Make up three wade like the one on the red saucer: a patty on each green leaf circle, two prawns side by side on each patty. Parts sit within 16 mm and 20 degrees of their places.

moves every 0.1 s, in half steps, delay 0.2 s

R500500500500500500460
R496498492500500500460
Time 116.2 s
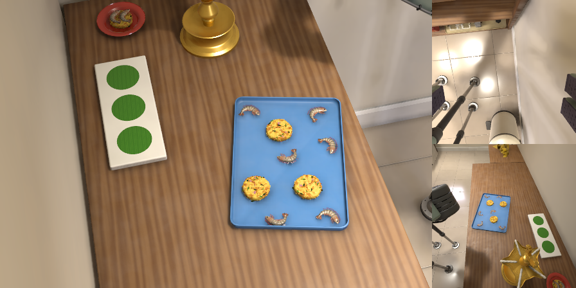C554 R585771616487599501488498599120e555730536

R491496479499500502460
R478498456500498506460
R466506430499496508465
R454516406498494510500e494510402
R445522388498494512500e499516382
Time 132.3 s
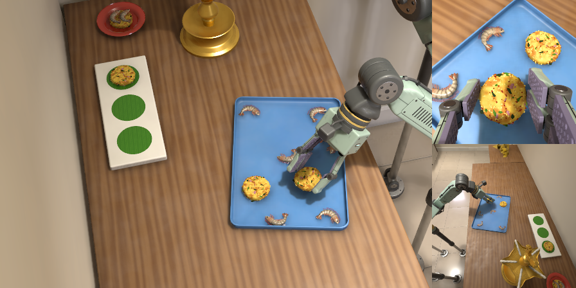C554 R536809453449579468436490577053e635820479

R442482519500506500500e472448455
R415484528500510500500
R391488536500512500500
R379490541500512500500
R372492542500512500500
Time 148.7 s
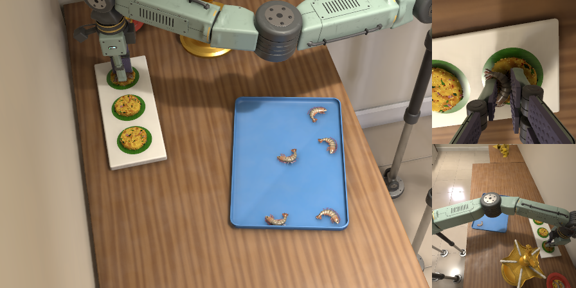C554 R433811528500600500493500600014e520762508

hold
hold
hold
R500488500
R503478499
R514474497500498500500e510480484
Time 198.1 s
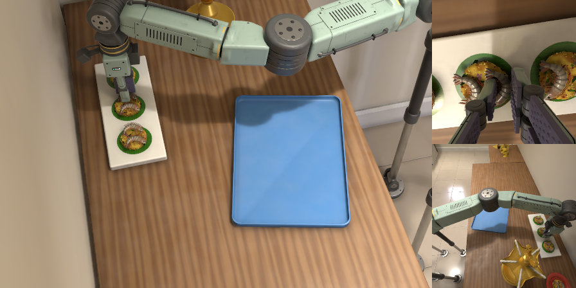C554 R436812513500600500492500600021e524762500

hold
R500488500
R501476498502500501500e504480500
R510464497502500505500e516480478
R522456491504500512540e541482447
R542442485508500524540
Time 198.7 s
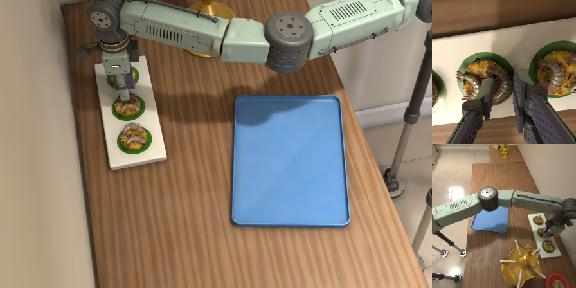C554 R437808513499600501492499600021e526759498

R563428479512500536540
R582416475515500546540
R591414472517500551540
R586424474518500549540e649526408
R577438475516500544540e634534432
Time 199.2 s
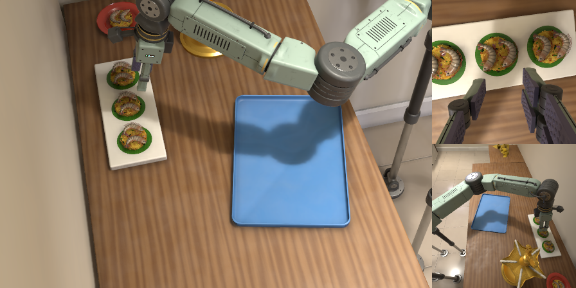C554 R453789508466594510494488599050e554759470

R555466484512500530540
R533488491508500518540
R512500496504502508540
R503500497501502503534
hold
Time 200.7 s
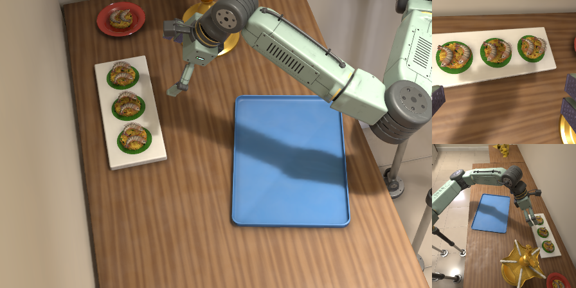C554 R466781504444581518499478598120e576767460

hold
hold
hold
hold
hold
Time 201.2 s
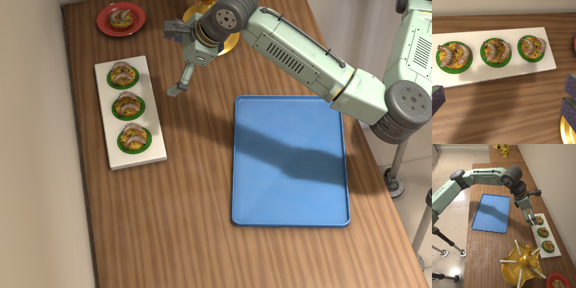C554 R466781504444581518499478598120e576767460

done
